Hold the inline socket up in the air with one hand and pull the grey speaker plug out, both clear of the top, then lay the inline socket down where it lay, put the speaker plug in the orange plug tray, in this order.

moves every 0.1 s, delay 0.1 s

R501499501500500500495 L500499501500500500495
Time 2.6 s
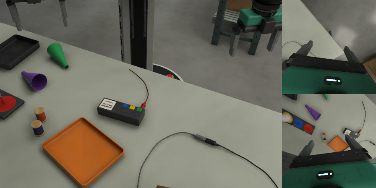C543 R438602424500600501598500519110e372559488 L585624424500600500598500519110e639579500

R505501500501502499500 L499499499500502500500
R511503498501506498490 L498498496499506499495
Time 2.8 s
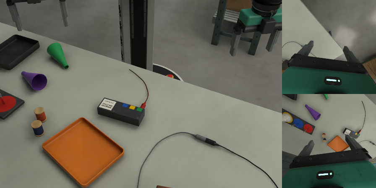C543 R439602423501600501598499518110e372559487 L585624424500600501598500518105e638579500

R520507496502511497500 L496498492498512499500
R529511493504515495485 L493498488498516498495
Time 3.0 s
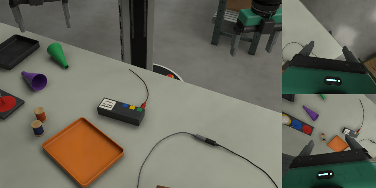C543 R441603423502600502599498513110e373559486 L584624423500600500599500513100e638579500

R534513491505518494500 L492498486497519498500
R535513491505519493495 L492497485497520498495
